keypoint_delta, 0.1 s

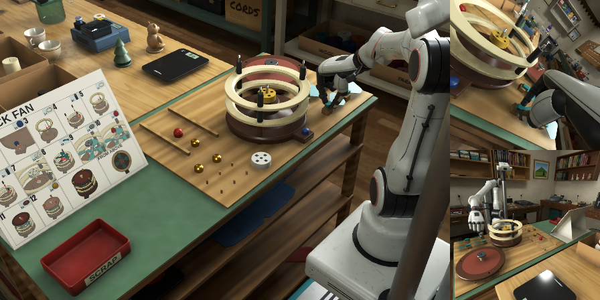R 312 834 1289, 2 99 13, -67 -8 74, 0, tips 19 50 177, 22 82 179, 10 63 97, -15 59 86, -30 57 78. Base. Camera 883, -2 62 78, 100 3 0

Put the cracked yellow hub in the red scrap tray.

R500504500497500504503501497t501505499i500496499m500500500r500500500l501500500 B500500500
